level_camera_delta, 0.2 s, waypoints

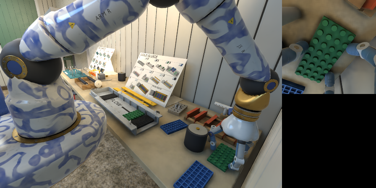R 299 333 313, 0 100 0, 64 0 -77, 66, tips 0 -45 146, 33 21 146, -33 21 146. Base. Camera 348, 2 38 93, 100 -4 0

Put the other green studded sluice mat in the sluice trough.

R500485500500500500485t500509498i495493499m506493499 B500500500
